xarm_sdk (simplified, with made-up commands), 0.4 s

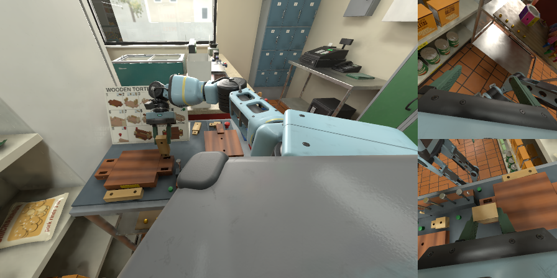R 491 -404 963, -31 57 -76, 88 47 0, 41. L 188 209 717, 47 -57 -67, -63 -75 20, 110. Base. Head -66 40. Camera 137 -78 1346, 31 -70 -64, -92 -40 0
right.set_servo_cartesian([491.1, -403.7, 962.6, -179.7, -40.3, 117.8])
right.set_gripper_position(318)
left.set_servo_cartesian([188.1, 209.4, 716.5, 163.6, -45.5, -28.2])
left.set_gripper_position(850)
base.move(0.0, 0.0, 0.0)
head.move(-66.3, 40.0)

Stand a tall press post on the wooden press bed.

right.set_servo_cartesian([490.5, -402.8, 960.6, -179.7, -41.0, 117.9])
right.set_gripper_position(244)
left.set_servo_cartesian([187.9, 209.3, 716.7, 163.6, -45.5, -28.2])
base.move(0.0, -0.2, 0.0)
